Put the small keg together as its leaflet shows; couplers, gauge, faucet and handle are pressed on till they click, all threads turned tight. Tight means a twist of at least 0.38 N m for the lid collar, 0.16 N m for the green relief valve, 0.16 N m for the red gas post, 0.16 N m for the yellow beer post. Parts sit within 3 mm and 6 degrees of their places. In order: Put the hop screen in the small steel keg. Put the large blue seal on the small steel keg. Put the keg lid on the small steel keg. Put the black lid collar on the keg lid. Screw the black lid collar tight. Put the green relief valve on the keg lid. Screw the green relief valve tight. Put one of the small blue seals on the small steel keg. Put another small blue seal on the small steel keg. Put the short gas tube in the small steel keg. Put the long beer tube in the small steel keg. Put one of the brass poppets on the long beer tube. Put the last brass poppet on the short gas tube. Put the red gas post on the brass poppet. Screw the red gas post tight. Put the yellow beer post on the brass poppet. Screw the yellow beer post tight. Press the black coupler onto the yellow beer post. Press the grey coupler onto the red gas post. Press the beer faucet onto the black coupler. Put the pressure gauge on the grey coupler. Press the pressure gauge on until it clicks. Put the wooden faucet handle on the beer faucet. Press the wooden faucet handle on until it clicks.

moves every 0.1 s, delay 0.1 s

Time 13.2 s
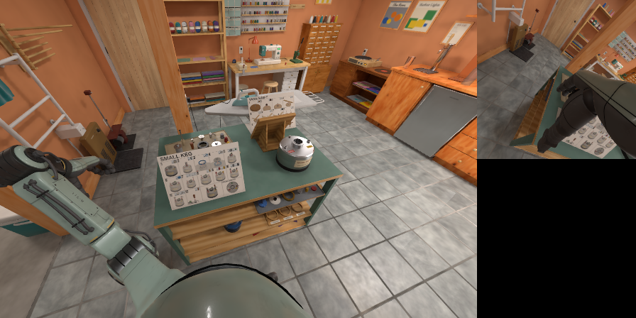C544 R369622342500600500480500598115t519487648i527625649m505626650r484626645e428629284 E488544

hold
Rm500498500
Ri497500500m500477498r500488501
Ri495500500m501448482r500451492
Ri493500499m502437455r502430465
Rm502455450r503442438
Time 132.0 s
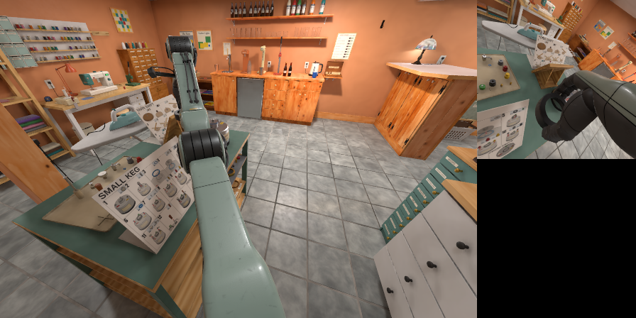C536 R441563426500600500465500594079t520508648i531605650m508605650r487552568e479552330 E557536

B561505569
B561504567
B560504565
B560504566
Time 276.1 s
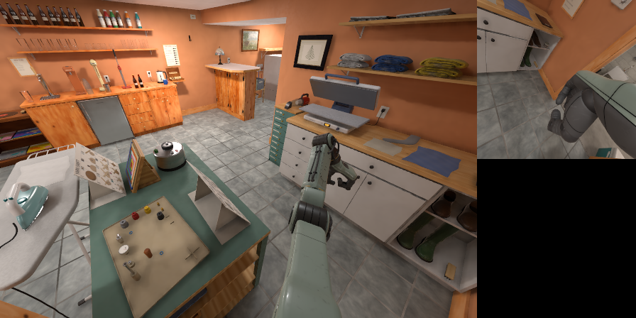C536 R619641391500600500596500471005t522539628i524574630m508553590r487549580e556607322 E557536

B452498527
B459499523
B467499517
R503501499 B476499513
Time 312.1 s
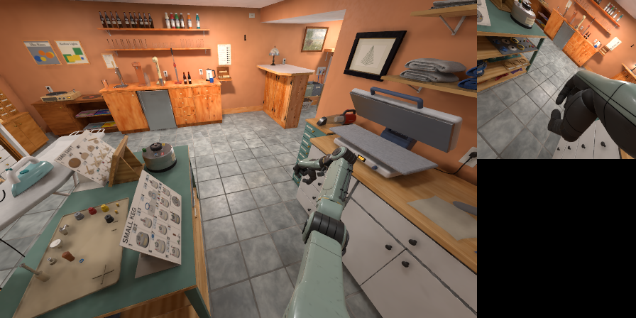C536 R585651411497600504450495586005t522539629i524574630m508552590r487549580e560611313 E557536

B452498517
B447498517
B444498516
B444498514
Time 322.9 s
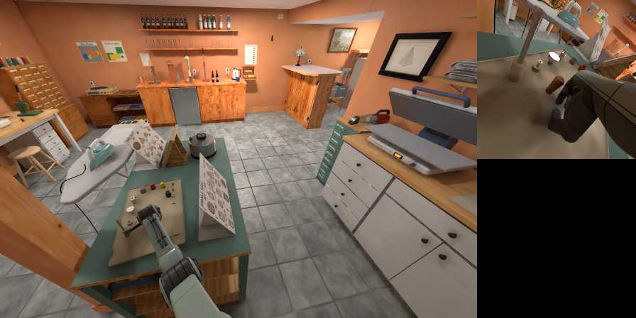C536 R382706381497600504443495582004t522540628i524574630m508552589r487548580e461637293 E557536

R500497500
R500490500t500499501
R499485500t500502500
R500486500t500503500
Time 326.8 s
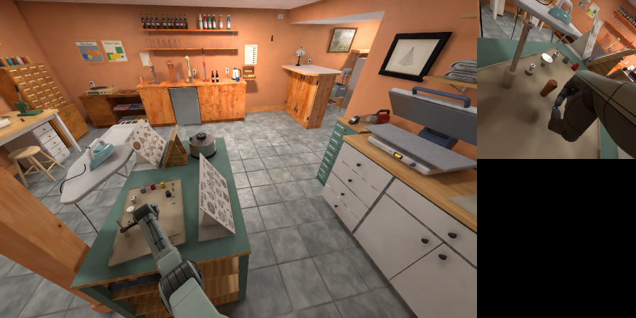C536 R383699381497600505450494587001t522541629i525569631m508553582r487550573e461639291 E557536

R508452512m500501497
R508451513499499500500
R509450515
R509450514500499500500
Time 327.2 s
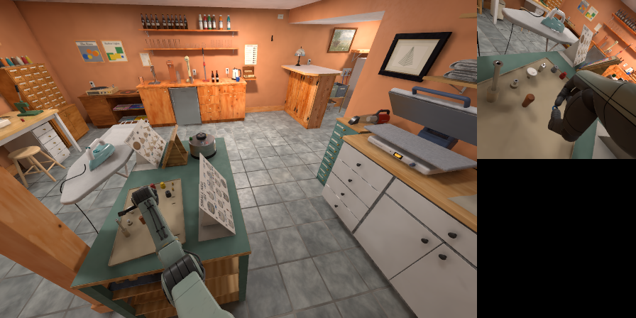C536 R386678387497600505449494586001t522541629i525569631m508554578r487551570e462637294 E557536

R509450514
R510451514500499499500
R510451515
R510451515499499500500
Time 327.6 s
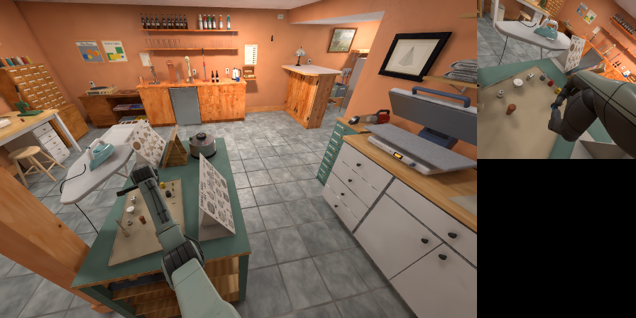C536 R391655393497600505448494585001t522541629i525569631m508554578r487551570e461629301 E557536

R509451515499499500500
R509451515500499500500
R509456513500499500500
R507463510r500500499
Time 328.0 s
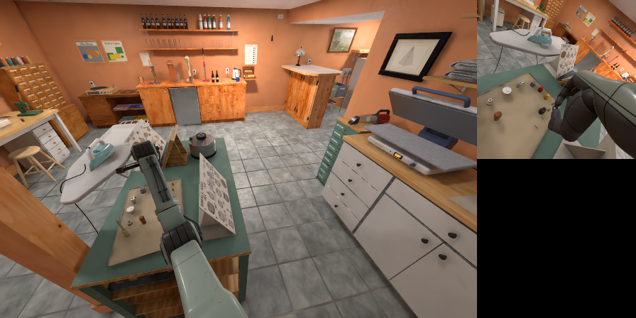C536 R395634400497600505447494584001t522541629i525569631m508554578r487551570e460618310 E557536

R506471509
R505479507
R502487504
hold
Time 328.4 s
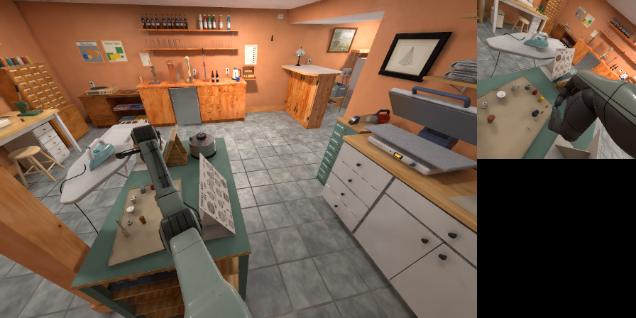C536 R397622404497600504446495584001t522541629i525569631m508554578r487551569e460608315 E557536

R500499499
hold
hold
B503500498
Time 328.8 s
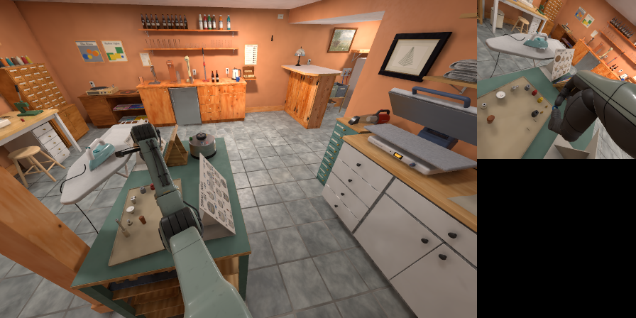C536 R397621404497600505446495584001t522541629i525569631m508554578r487551569e460608315 E557536

R500500500 B512500490
B524500480
R505500503 B536499470
B545498463
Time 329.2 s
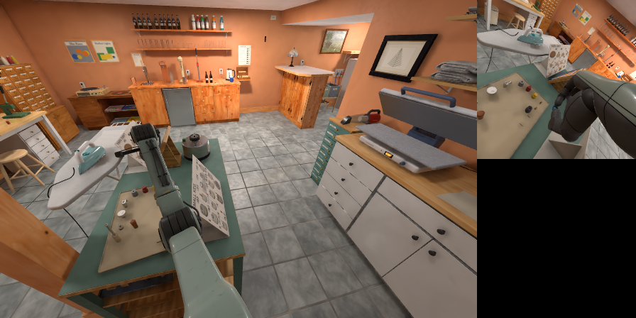C535 R398622404498600505446495584001t522541629i525569631m508554578r487551569e458608314 E557536

R505499502 B550498459
R502499500 B552498459
B552498459
B547498462
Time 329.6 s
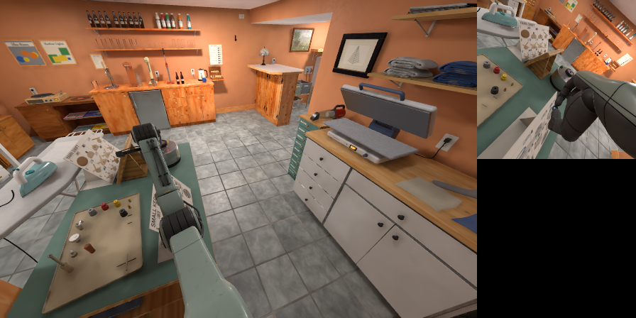C536 R398622404497600504446495584001t522541629i525569631m508554578r487551569e456607313 E557536

B540499468
B530499477
B518500485
R495499496
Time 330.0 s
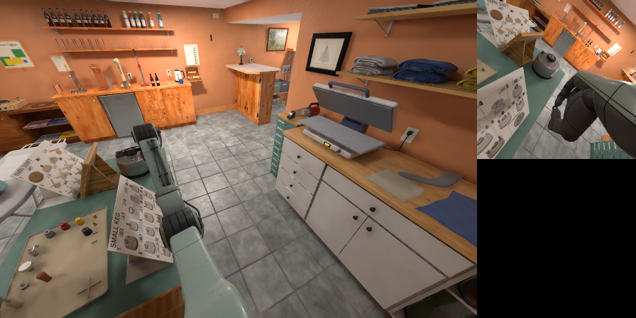C536 R397621404497600504446495584001t522541629i525569631m508554578r487551569e458607314 E557536

hold
R497500498
hold
hold
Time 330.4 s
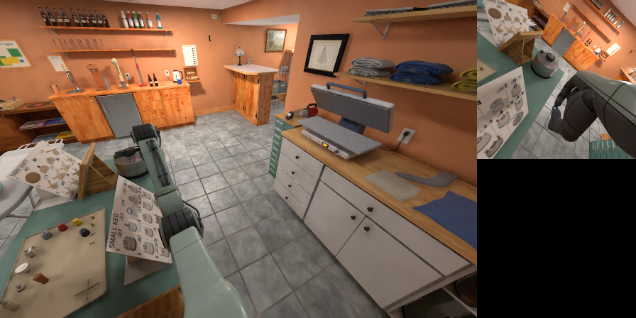C536 R397621404497600505446495584001t522541629i525569631m508554578r487551569e461608315 E557536

hold
hold
hold
hold
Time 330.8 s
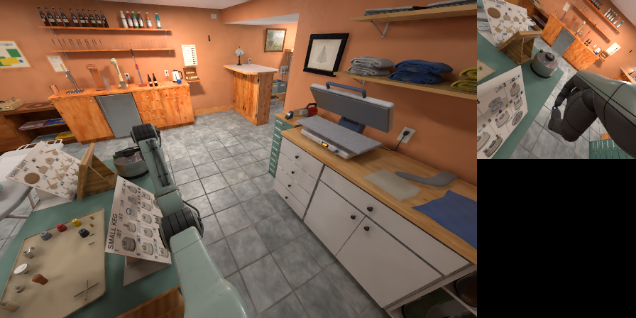C536 R397621404497600505446495584001t522541629i525569631m508554578r487551569e460608315 E557536

hold
hold
B502500503
B506500506
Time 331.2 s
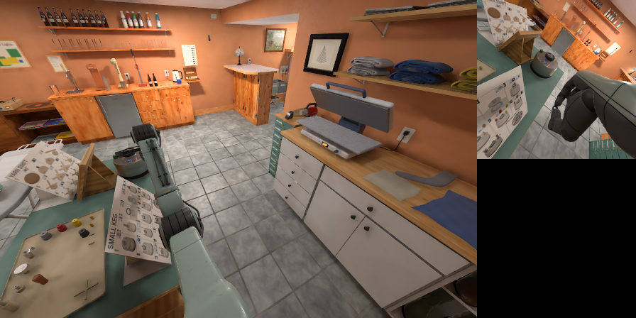C536 R397621404497600505446495584001t522541629i525569631m508554578r487551569e460608315 E557536

B509500510
B512500514
B516500518
B520500522
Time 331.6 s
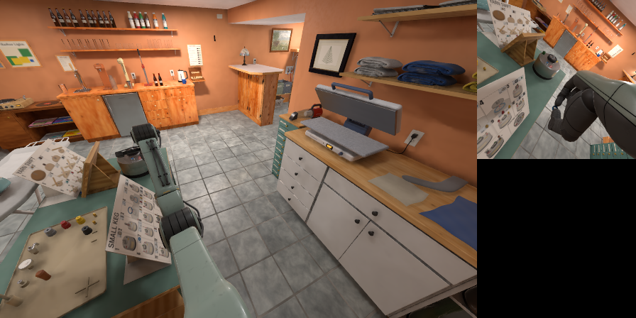C536 R397621404497600505446495584001t522541629i525569631m508554578r487551569e460608315 E557536

R500500499 B522501526
R500500500 B525501530
B528501531
B532501534
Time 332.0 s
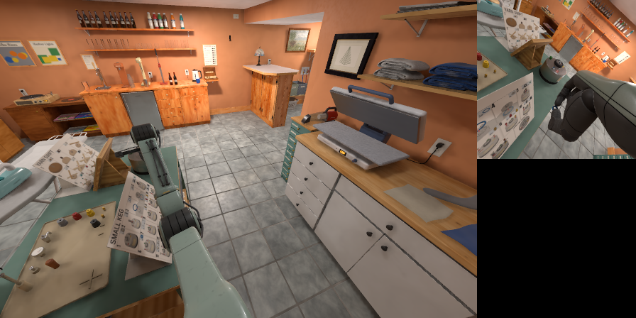C536 R397622404497600505446495584001t522541629i525569631m508554578r487551569e460608315 E557536

R501500500 B535501538
B537501542
R500500500 B540502545
B543502549
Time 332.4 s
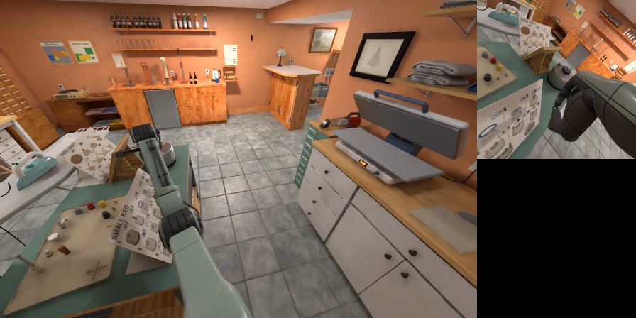C536 R397621404497600505446495584001t522541629i525569631m508554578r487551569e459608314 E557536

B545502550
B547502552
R500500500 B549503555
B551503558
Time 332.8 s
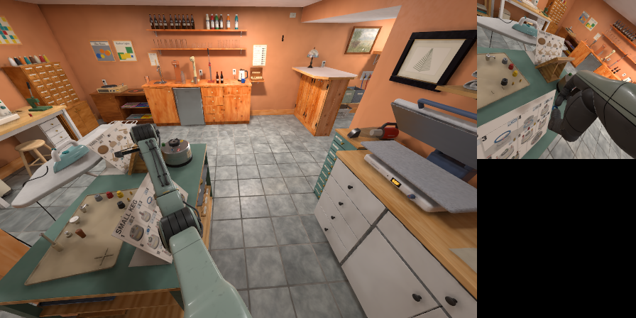C536 R397621404497600505446495584001t522541629i525569631m508554578r487551569e459607314 E557536

B553503559
B555503560
B556504563
B557504565
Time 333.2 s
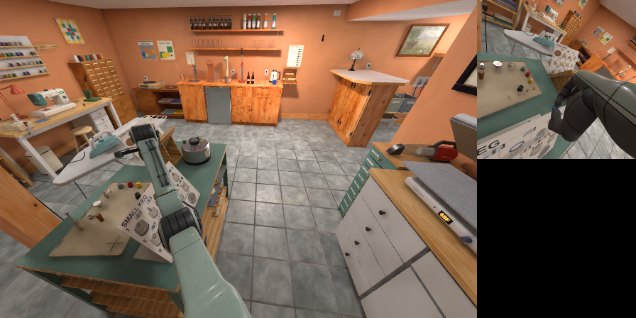C536 R397621404497600505446495584001t522541629i525569631m508554578r487551569e459607314 E557536

B559504564
B560504565
B560504567
B561504568
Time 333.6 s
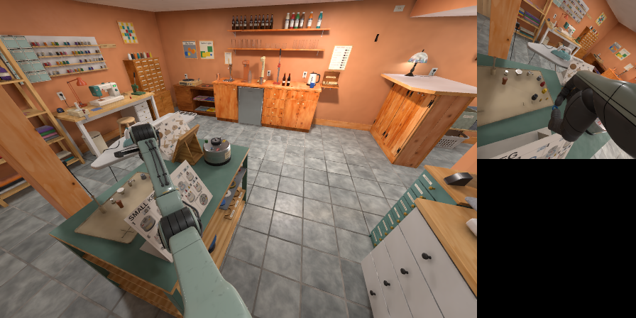C536 R397621404497600505446495584001t522541629i525569631m508554578r487551569e459607314 E557536

B562505568
B562505570
B561505567
R500500500 B562505567
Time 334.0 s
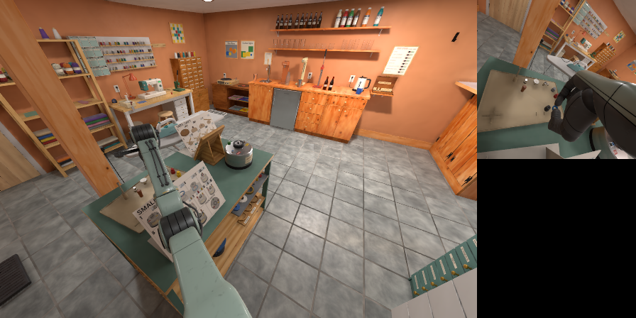C536 R397621403497600505446495584001t522541629i525569631m508554578r487551569e459607314 E557536

B562505567
B561504566
B560504565
B559504565
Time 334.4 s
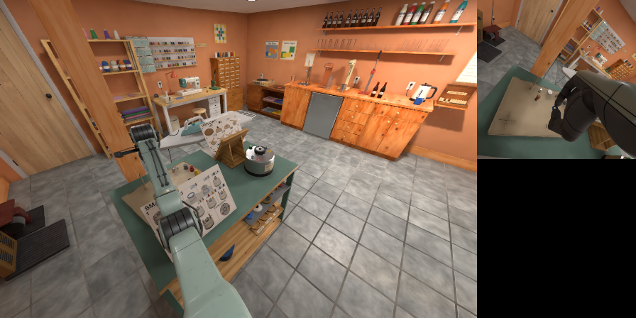C536 R397621403497600505446495584001t522541629i525569631m508554578r487551569e459607314 E557536

B558504564
B556504562
B555504560
B554504557
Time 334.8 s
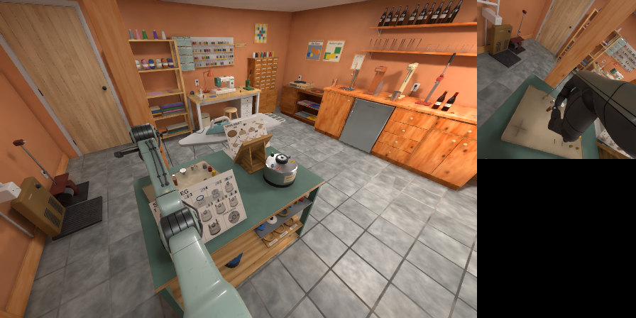C536 R397621403497600505446495584001t522541629i525569631m508554578r487551569e459607314 E557536

B552503555
B550503552
B548503551
B546503548
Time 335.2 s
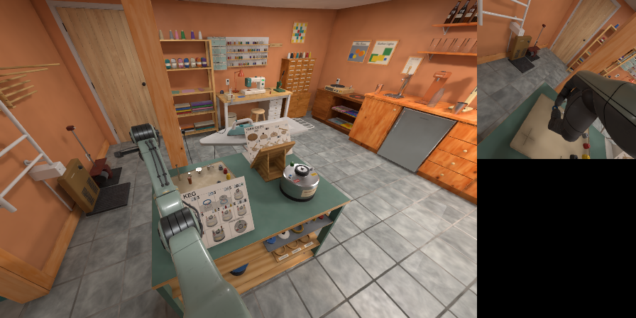C536 R397621403497600505446495584001t522541629i525569631m508554578r487551569e459607314 E557536

R500500500 B544502544
B541502541
B538502540
B536502537
